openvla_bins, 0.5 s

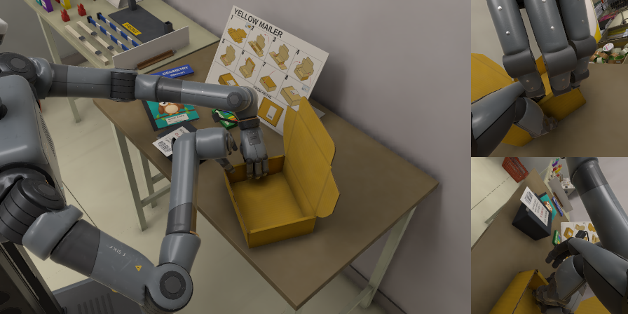R -22 11 1257, 38 55 74, -29 -69 66, 48, tips 17 15 124, 26 79 125, 6 79 124, -15 79 121. L 45 47 1326, 3 75 66, -29 -63 72, 4, tips 17 -36 123, 24 -56 125, 6 -56 125, -14 -58 120. Base. Camera 1833, 0 -69 -72

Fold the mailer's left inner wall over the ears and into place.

136 149 154 122 104 126 88 128 134 128 128 121 128 128 121 128 129 123 128 128 128 128 128 128 128 0 128 128 128 128 128 128 128 128 128 128 128 128 128 128 128
